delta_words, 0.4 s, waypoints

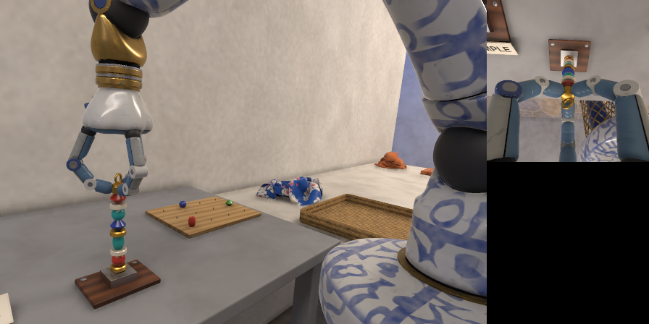R -175 127 418, -1 100 -1, 95 1 32, 13, tips 0 -14 132, 13 7 132, -13 8 132. Base. Camera 272, 1 16 99, 100 -7 0

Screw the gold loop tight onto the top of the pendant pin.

R right 0 cw 16 close 13t500503498i494497497m505496496 B500500500
